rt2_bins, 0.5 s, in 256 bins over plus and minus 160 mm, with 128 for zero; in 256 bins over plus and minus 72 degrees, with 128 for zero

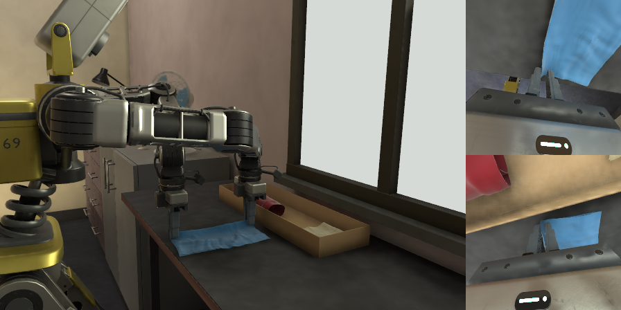R 520 -26 24, 0 0 -100, -4 -100 0, 9. L 291 -15 24, 0 0 -100, -5 -100 0, 12. Base. Camera -32 -946 414, 47 87 -18, 88 -47 1

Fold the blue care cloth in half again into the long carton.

0 134 132 134 128 128 128 185 123 133 133 128 128 128 184 128 128 128
